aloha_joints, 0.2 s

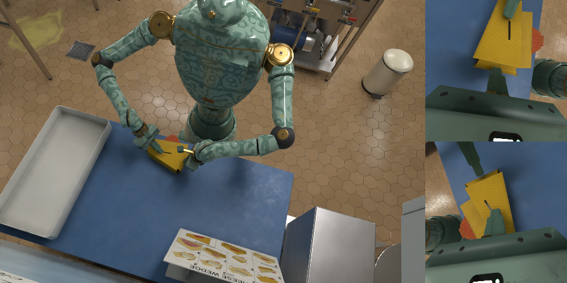R joints 51 52 -69 107 -111 54 -48, 444 -130 70, 16 65 -74, 97 -25 0, 0. L joints 81 24 -101 93 -108 59 -42, 451 -3 66, -1 -44 -90, -100 5 -1, 0. Torso joints 373. Base. Camera 911 184 1292, -44 -8 -90, -31 95 7
[1.420, 0.420, -1.756, 1.616, -1.890, 1.027, -0.739, 0.00, 0.896, 0.912, -1.205, 1.870, -1.935, 0.936, -0.843, 0.00, 0.373, 0.000, 0.000, 0.000]

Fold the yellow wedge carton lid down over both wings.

[1.301, 0.529, -1.673, 1.609, -1.754, 0.904, -0.931, 0.00, 0.896, 0.912, -1.205, 1.866, -1.935, 0.937, -0.846, 0.00, 0.373, 0.000, 0.000, 0.000]
